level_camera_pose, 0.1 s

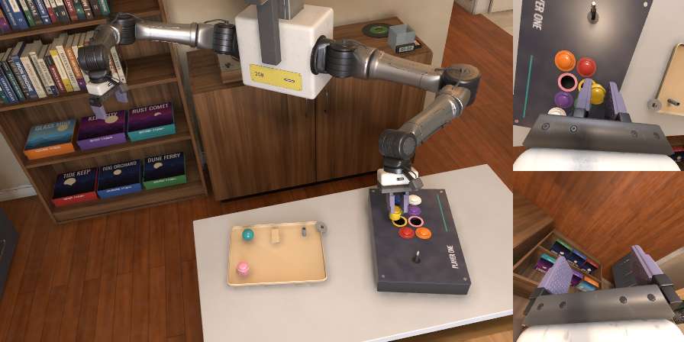R -546 771 1232, 1 100 -2, -43 -2 -90, 94. L 293 914 843, 0 90 -43, -100 -1 -2, 23. Base. Camera 1860, -6 66 75, 100 10 0
R363693558501600498457498410094 L573728461500590457400499498023 B500500500

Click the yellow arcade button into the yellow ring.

L577731461501590456400500497012
